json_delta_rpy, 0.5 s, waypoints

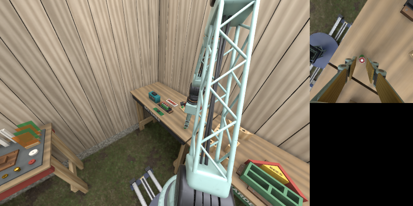R 355 -425 60, 0 0 -100, 44 -90 0, 36. Base. Camera 49 157 740, 63 -49 -60, -61 -79 0

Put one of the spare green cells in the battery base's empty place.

{"arm": {"position": {"x": 0.8, "y": -0.6, "z": -12.0}, "rotation": {"roll": -0.3, "pitch": -0.2, "yaw": -0.2}, "grip": 0.21}, "base": {"forward": -0.5, "left": 0.0, "turn_left": 0.0}}
